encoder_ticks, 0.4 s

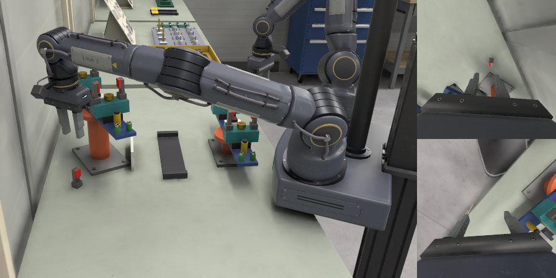R joints -18 10 -31 128 -22 41 18, 323 -280 988, 0 0 -100, 23 97 0, 80. L joints 23 61 47 37 -55 93 -93, 641 338 1030, -2 -8 -100, 99 -10 -1, 33. Torso joints 576. Base. Camera -13 1175 1536, 30 -84 -45, -93 -35 4
1841,2163,1700,3505,1798,2519,2249,80,2315,2742,2586,2473,1417,3108,985,33,576,0,0,2048

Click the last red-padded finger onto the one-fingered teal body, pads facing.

1850,2195,1691,3517,1801,2468,2279,80,2335,2831,2597,2475,1380,3025,998,34,577,0,0,2048
